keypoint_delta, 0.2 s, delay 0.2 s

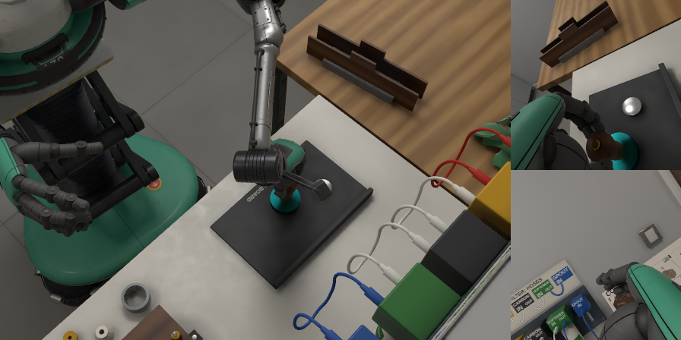R -218 715 382, 99 12 0, 4 -33 -94, 96, tips 15 -12 123, 21 106 124, 4 106 125, -13 107 122, -28 104 102. L 58 1037 540, -2 100 -6, -42 -7 -90, 30, tips 16 -25 124, 24 -71 125, 6 -70 124, -10 -40 62, -21 -39 56. Base. Camera 1128, 0 88 48, 100 0 0

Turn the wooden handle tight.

R500500500 L503507498491501526499498484t502473491i498515496m500515495r500499496l500500497 B500500500
